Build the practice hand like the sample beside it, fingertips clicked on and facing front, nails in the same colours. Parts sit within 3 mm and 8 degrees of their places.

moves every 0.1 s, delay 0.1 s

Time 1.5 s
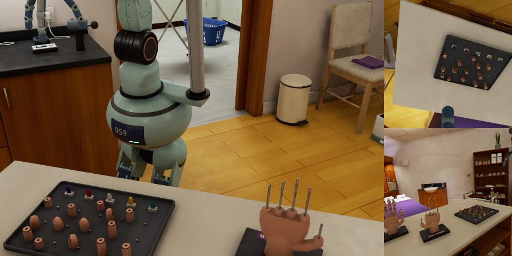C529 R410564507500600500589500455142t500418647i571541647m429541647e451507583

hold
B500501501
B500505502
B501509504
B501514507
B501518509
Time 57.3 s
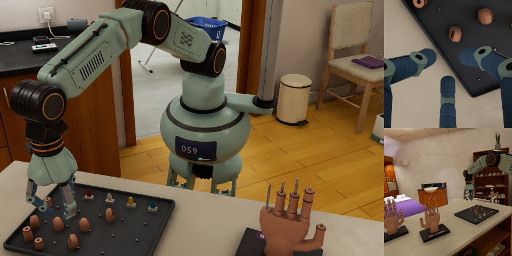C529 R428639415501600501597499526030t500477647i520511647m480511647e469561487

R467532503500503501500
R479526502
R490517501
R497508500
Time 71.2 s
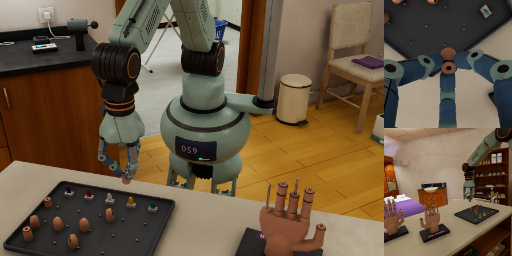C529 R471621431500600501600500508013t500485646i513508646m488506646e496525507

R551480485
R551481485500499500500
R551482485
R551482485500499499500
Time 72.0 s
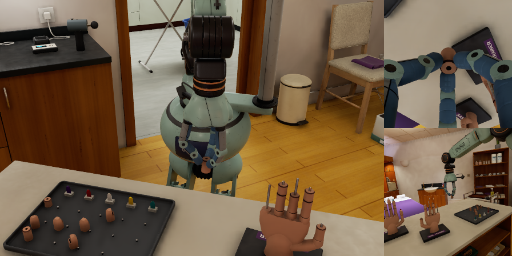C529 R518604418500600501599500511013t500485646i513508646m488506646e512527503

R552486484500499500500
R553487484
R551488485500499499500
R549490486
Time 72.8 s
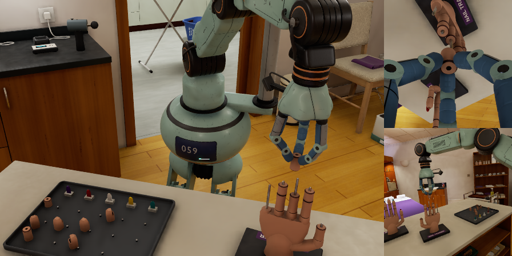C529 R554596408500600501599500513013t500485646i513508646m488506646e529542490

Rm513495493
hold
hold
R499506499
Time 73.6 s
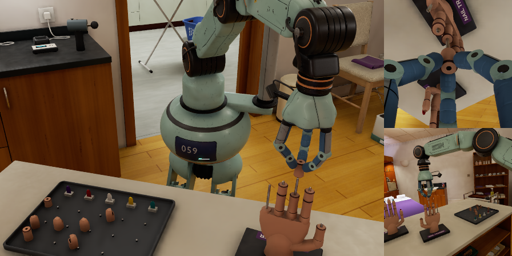C529 R554602407500600502599499514013t500486646i513508646m488507646e529543489

R500524501
R500521500
R500514500
R500506500
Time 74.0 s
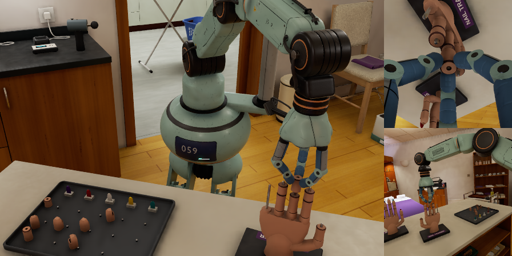C529 R554611408500600502599499514013t500486646i513508646m488507646e529543489

hold
R500500500
hold
Rt501508496i487492493m512495494
Rt500504498i494496497m505498497
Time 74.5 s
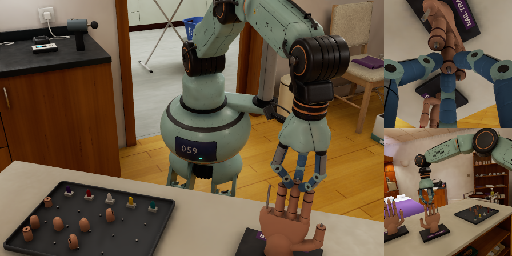C529 R554611408500600502599499514013t500486646i513508646m488507646e529543489

R500499500t500499500i501500500m499500500
R500494500t500498500i502501500m498501500
R500489500t500496500i504502500m497502500
R493486501t500493500i505503500m493504500
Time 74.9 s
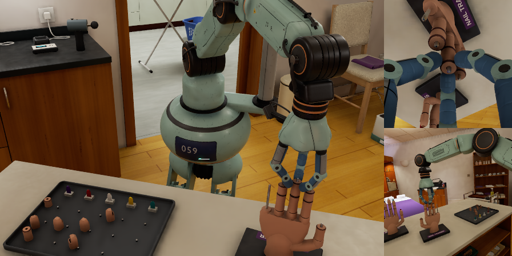C529 R554610408500600502599499514018t500483646i515508647m486508647e529542489

R483485502500501500500i505503500m494504500
R469488503500502500500i503502500
R456494504500503500500m499501500
R448500505500504500500
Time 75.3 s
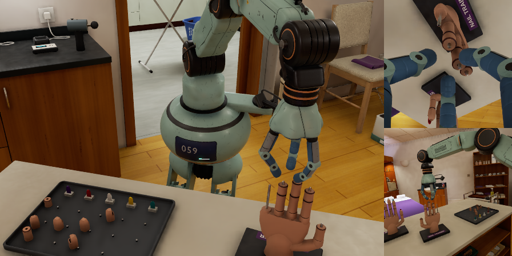C529 R541604409501600502599499511030t500477646i520511647m480512647e522538492

R446503506500505501500
R447506506500505501500
R447508506500504500500
R448509505500504500500
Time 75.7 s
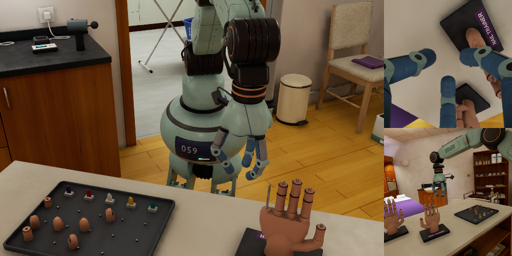C529 R521606411500600501600499505030t500477646i520511647m480512647e512533496

R448510505500505501500
R448511506500505501500
R448511506500504501500
R448512505500504500500
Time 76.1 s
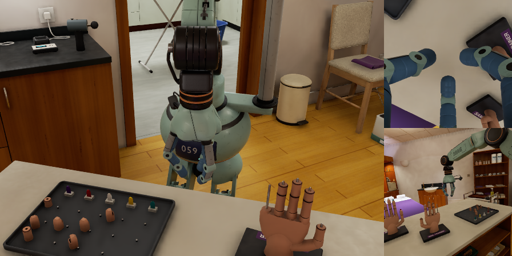C529 R496611413501600501600500498030t500477646i520511647m480512647e504532497

R448514505500505500500
R448514505500505501500
R448514506500504501500
R449515506500504501500
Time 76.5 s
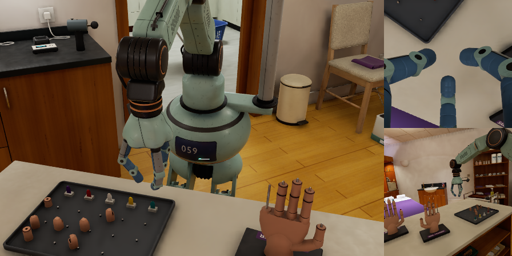C529 R476616415501600501600499492030t500477646i520511647m480512647e494535496

R449516506500505500500
R450516505500505500500
R450517505499504501500
R450518505499504501500
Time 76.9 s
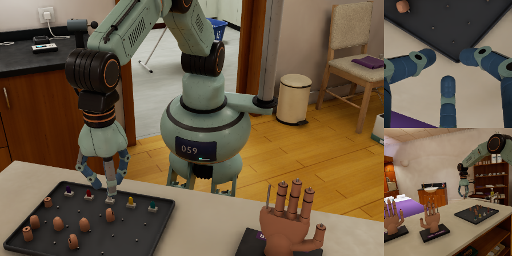C529 R454623417501600501599499485030t500477646i520511647m480512647e484541494

R450518506500504501500
R451520505500504501500
R452521505500505500500
R452523505500505500500
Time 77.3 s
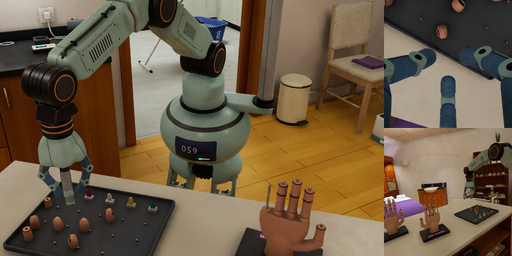C529 R432632419501600501598499479030t500477646i520511647m480512647e472551491

R452525505499504501500
R457528505499504501500
R464529504500504501500
R475526502500503501500
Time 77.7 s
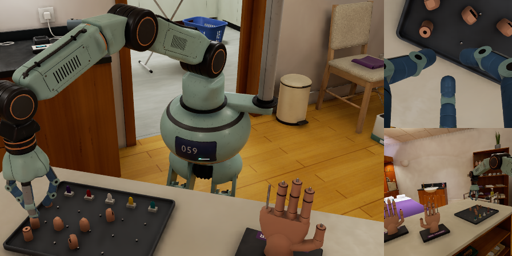C529 R413643422501600501596499472030t500477646i520511647m480512647e461566489

R487519501
R495510501
R499503500500500500500
hold
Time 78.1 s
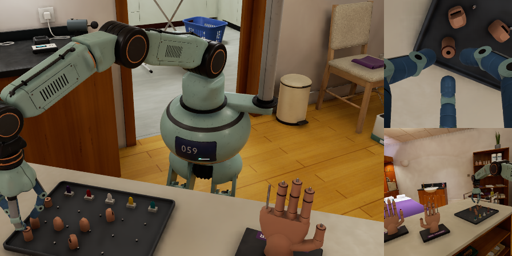C529 R407650422500600501596500471030t500477646i520511647m480512647e459570489

hold
R501506500
R501512501
R501514501
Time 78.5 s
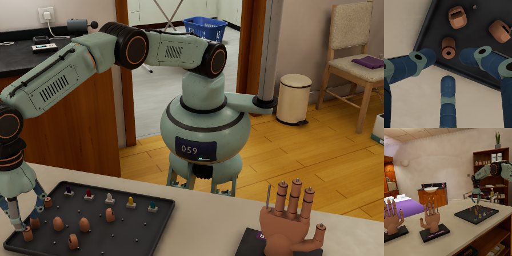C529 R408652422501600501596500471030t500477646i520511647m480512647e459571489

R500513501
R500512500
R500509500
R500505500
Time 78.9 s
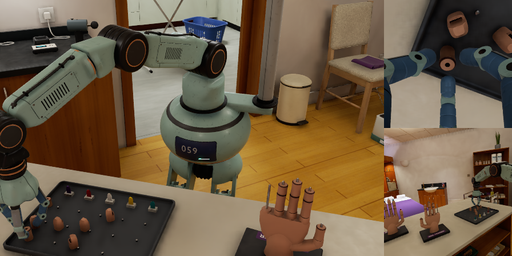C529 R408657422501600501596500471030t500477646i520511647m480512647e458573488

hold
hold
hold
Rt500504500i496498500m504497500
hold
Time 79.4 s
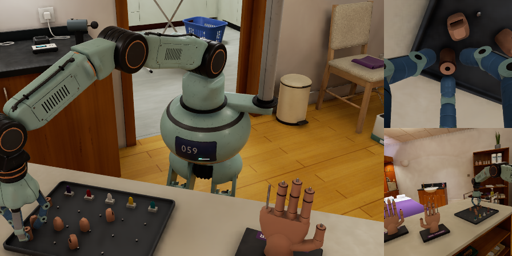C529 R408658422501600501596500471029t500477646i520511647m481511647e458573488

Rt500504500i496498500m504497500
Rt500504500i495498500m504498500
Rt500504500i496498500m504498500
Rt500504500i495497500m505498500
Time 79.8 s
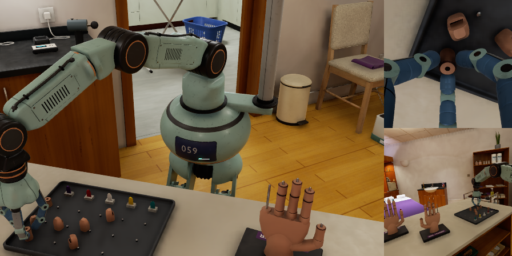C529 R408658422501600501596500471017t500483647i514508647m486508647e458573488

Rt500504500i495497500m505497500
Rt500502499i496497498m504498498
Rt500506496i491495494m509495494
Rt500510495i486492491m514492491
R500497500t500510495
R500490500
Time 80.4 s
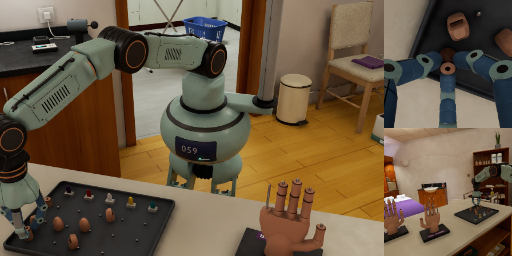C529 R408657422501600501596500471014t500484646i513507646m487507646e458573488

R506480499
R515469498
R527464498500501500500
R538465497
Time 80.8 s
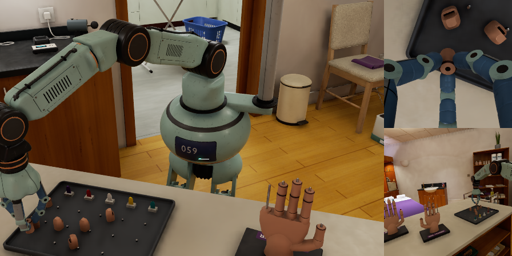C529 R414646422500600500595500470014t500485646i513507646m487507646e463563490

R546468496500501500500
R549472496
R550475496501501500500
R551477496
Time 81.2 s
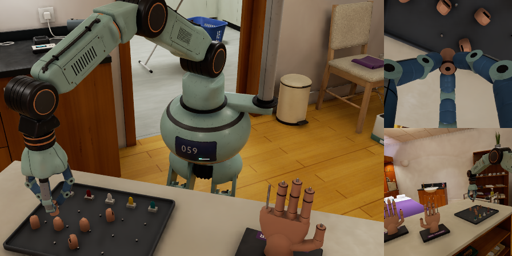C529 R432634420500600500595500469014t500485646i513507646m487507646e476547493

R552479496500501499500
R552480496500501499500
R553481496500501499500
R553482496500501499500
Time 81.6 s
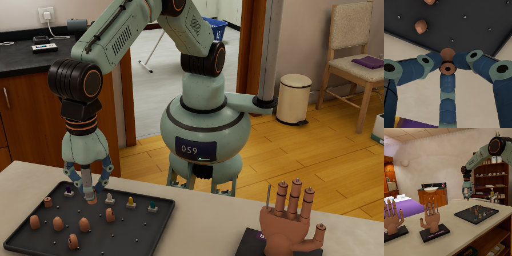C529 R457624419500600500595500467014t500485646i513507646m487507646e487537496

R554482495
R554483495501501500500
R554485496
R554486496500501499500
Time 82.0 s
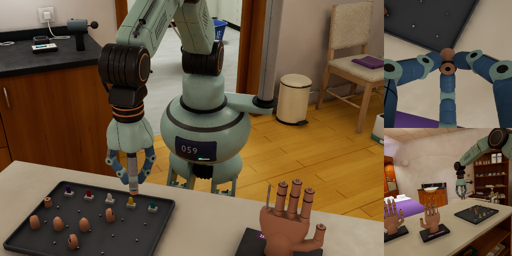C529 R481617417499600501594501466014t500485646i513507646m487507646e498532498

R555486496500502499500
R554486495
R554486495
R555487495500501499500
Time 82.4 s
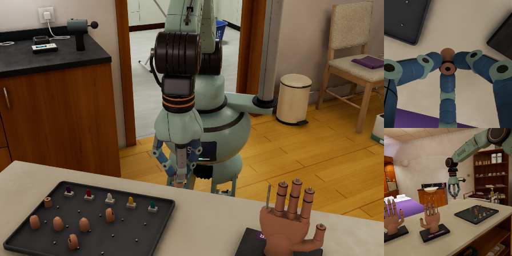C529 R505611415500600501593501464014t500485646i513507646m487507646e507530500

R555488495
R556489496
R553491496500501500500
R551492496
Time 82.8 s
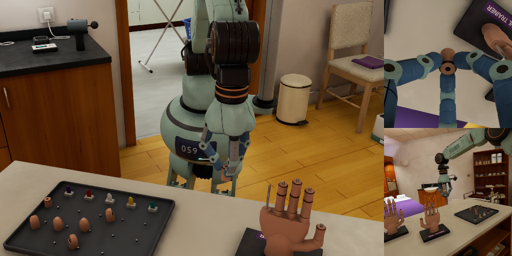C529 R528606414500600500593501463014t500485646i513507646m487507646e517531498

R542494496500501499500
R528498497
R515500499
R506501500
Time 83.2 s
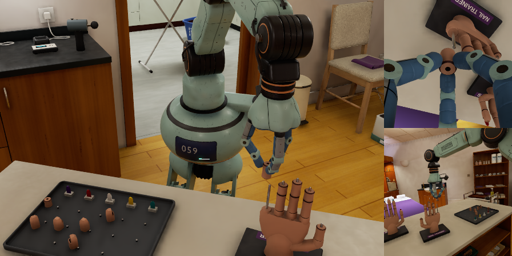C529 R541605413500600501592500462014t500485646i513507646m487507646e522534496

hold
hold
hold
hold
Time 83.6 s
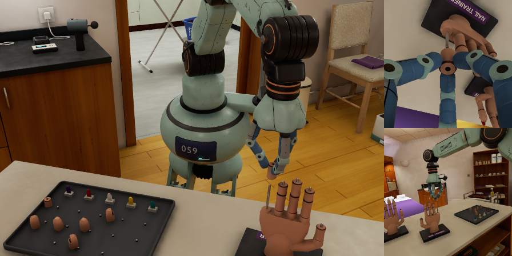C529 R542605413500600500592500462014t500485646i513507646m487507646e522534496

R499500500
hold
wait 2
R500505500
R500510501
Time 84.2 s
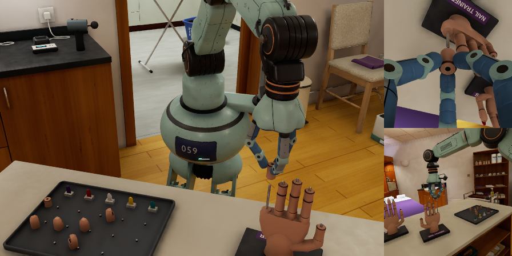C529 R542605413500600500592500462014t500485646i513507646m487507646e522534496

R500513501
R500514500
R500520500
R500526500
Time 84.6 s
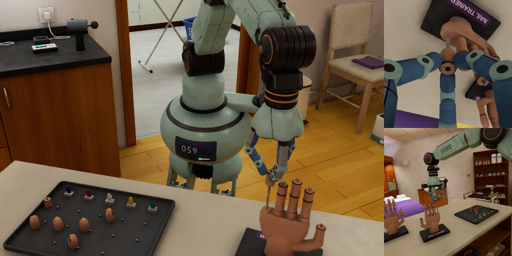C529 R542611413500600500592500462014t500485646i513507646m487507646e522535495

R500528501
R500526501
R500520501
R500513500
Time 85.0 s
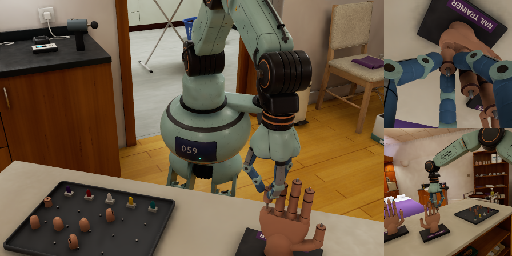C529 R542623413500600501592500462014t500485646i513507646m487507646e522537493

R500506500
hold
hold
Rt500507497i490495495m510494495
R500498500t500502499i496498498m503498498
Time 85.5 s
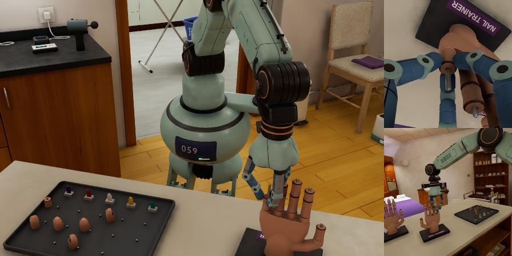C529 R542625413500600500592500462014t500485646i513507646m487507646e523537493

R500492500t500499500i501500500m499501500
R498487501t500497500i503501500m497502500
R490484503499501501500t500495500i504502500m496503500
R480484506500503501500t500494500i507504500m494504500
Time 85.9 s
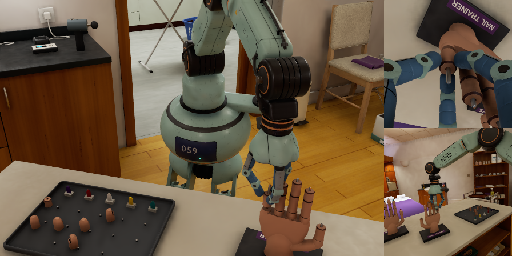C529 R541621413500600500592500462019t500482646i515509647m485509647e522535495

R466488511500507500500i506503499m495503499
R455494514500510500500i503502500m497502500
R450499515500512501500
R449503515500512501500i499500500
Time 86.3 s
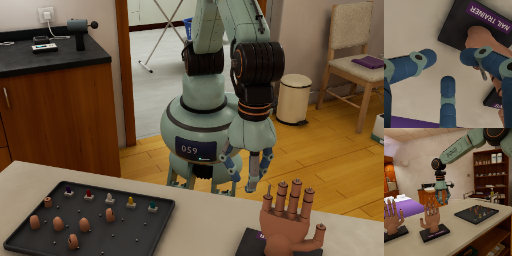C529 R525617418500600500587500452031t500477646i521512646m480512646e514529501

R449505515499513501500m501500500
R449506516499513501500t500500501
R450507516500512501500
R449509516500512501500
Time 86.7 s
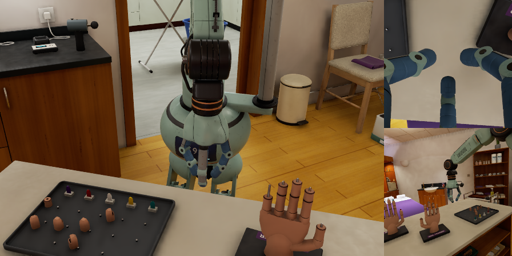C529 R501620425499600499575500434031t500477647i520512646m480512646e506525506

R449510515500512501500
R450510515500512501500
R450510515499512501500
R450511516499512501500
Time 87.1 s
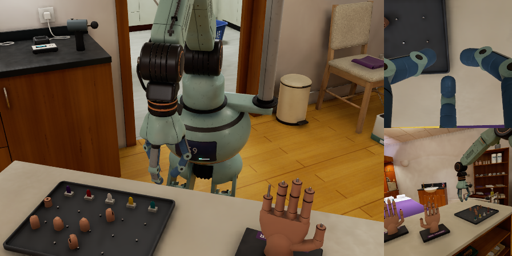C529 R478624432498600498562500422030t500477647i520512646m480512646e498524508

R451512515500512501500
R451513515500512501500
R451514515499512501500
R451514516499513501500
